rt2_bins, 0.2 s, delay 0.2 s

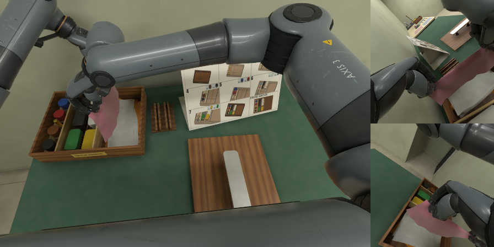R 452 229 241, 0 0 -100, 5 100 0, 0, tips 18 47 120, 25 60 124, 6 55 123, -14 43 57. L 629 224 240, 0 0 -100, 4 100 0, 0, tips 17 -42 122, 24 -56 125, 6 -52 123, -14 -42 56. Base. Head -6 58. Camera 118 -7 660, 52 -5 -85, -10 -100 0

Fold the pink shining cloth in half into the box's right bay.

0 128 133 122 128 127 129 255 128 128 128 128 128 128 128 128 128 128 128 128 128 134 123 128 128 128 255 128 128 128 128 128 128 128 128 128 128 128 128 128 128 128 128 128
